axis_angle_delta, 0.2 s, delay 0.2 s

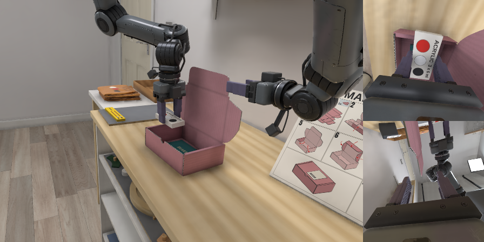R 381 -137 254, -11 99 -7, -99 -11 0, 60. L 278 74 105, 6 1 -100, 99 11 6, 48. Base. Camera -92 -693 402, 45 83 -34, 89 -46 6

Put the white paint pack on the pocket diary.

right position: 0.0 0.0 0.0
left position: 0.8 -6.4 -1.6; rotation: -0.48 -0.77 0.42 0.1; gripper: 3.8
base: 0.0 0.0 0.0
